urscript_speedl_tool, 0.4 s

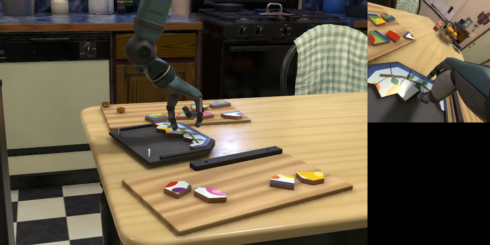R 15 395 1274, 4 100 5, 96 -5 26, 29, tips 15 16 125, 15 77 125, 7 43 74. Base. Camera 1198, 1 29 96, 100 -2 0

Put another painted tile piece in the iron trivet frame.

speedl(in_tool([-0.004, -0.004, -0.018, 0.44, -0.08, -0.10]), a=5)
rq_move(206)
set_thumb([0.000, 0.013, -0.001])
set_index([0.001, -0.012, -0.001])
set_middle([0.000, 0.000, 0.000])
set_base([0.000, 0.000, 0.000])
